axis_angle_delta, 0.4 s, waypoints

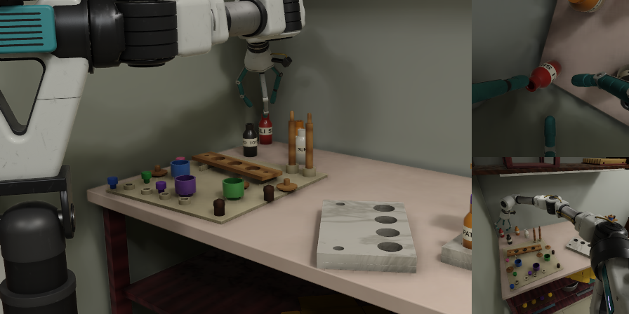R 781 -567 127, 45 -14 -88, -37 87 -33, 63, tips 0 -38 200, 33 19 200, -33 18 200. Base. Camera -1007 -166 467, 95 -17 -26, -18 -98 -3

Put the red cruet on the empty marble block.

position: -3.5 -2.9 0.0; rotation: 0.01 0.04 -1.00 2.6; gripper: 6.3; thumb: 0.0 0.0 0.0; index: 0.0 0.0 0.0; middle: 0.0 0.0 0.0
base: 0.6 -0.5 2.1
